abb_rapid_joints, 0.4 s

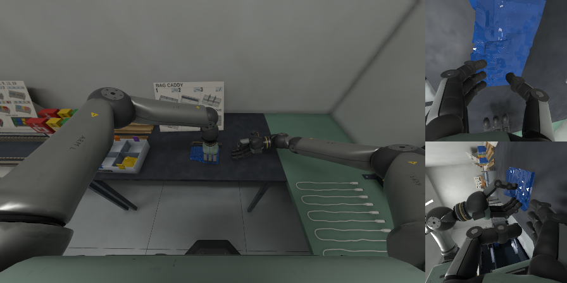R joints 72 46 -112 75 10 55 -115, 584 -103 873, 1 98 -21, -1 -21 -98, 21, tips 0 27 111, 23 66 147, 0 66 147, -23 65 147. L joints 92 6 -117 79 -59 -3 -22, 591 4 794, 18 -3 -98, 98 -11 19, 35, tips 0 27 145, 23 -25 147, 0 -26 146, -23 -25 147. Torso joints 708. Base. Head 0 49. Camera 135 -2 1432, 66 0 -76, 0 -100 0
T_ROB_R: MoveAbsJ [72.1,45.9,-112.2,75.5,9.6,54.9,-114.9], vmax, fine, tool0;
T_ROB_R: g_MoveTo 20.8;
T_ROB_R: Set_thumb [0.0,27.0,111.0];
T_ROB_R: Set_index [23.0,65.7,146.7];
T_ROB_R: Set_middle [0.0,65.5,146.6];
T_ROB_R: Set_ring [-23.0,65.5,146.7];
T_ROB_L: MoveAbsJ [92.2,6.2,-117.3,79.2,-58.9,-2.9,-22.5], vmax, fine, tool0;
T_ROB_L: g_MoveTo 34.9;
T_ROB_L: Set_thumb [0.0,27.1,144.9];
T_ROB_L: Set_index [23.0,-25.2,146.7];
T_ROB_L: Set_middle [0.0,-25.6,146.3];
T_ROB_L: Set_ring [-23.0,-25.2,146.7];
Set_torso [708.0];
Set_base [0.0,0.0,0.0];
Set_head [0.0,48.8];

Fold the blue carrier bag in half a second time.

T_ROB_R: MoveAbsJ [72.2,46.0,-112.3,75.7,9.6,54.7,-114.9], vmax, fine, tool0;
T_ROB_R: g_MoveTo 20.6;
T_ROB_R: Set_thumb [0.0,26.7,111.1];
T_ROB_R: Set_index [23.0,65.6,146.6];
T_ROB_R: Set_middle [0.0,65.1,146.3];
T_ROB_R: Set_ring [-23.0,65.6,146.6];
T_ROB_L: MoveAbsJ [95.7,12.9,-118.3,84.5,-58.4,-1.8,-24.4], vmax, fine, tool0;
T_ROB_L: g_MoveTo 35.4;
T_ROB_L: Set_thumb [0.0,26.3,144.8];
T_ROB_L: Set_index [23.0,-25.4,146.8];
T_ROB_L: Set_middle [0.0,-25.7,146.5];
T_ROB_L: Set_ring [-23.0,-25.3,146.8];
